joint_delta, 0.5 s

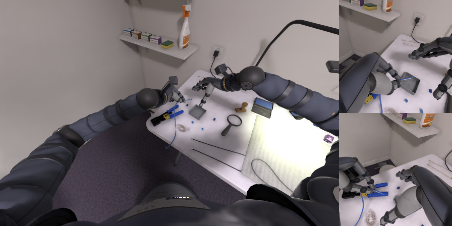R joints 64 67 -62 122 69 -55 65, 512 -182 944, -1 50 -87, 100 2 0, 96, tips 15 -12 123, 21 105 124, 4 106 125, -12 107 122, -28 103 103. L joints 57 21 -66 113 31 -65 99, 510 -111 925, 0 -72 -70, -100 -1 0, 0, tips 16 -41 124, 17 -53 125, 7 -46 62, -10 -43 56, -22 -42 51. Torso joints 615. Base. Head -6 52. Camera 125 -8 1320, 62 -6 -78, -10 -100 0

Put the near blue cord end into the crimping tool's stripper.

R508486495453525498419491t500507501i501494502m500493500r500493500l500497502 L512575470530488631384500t502491497i501509497m500500500r500500500l500500500 B500500500
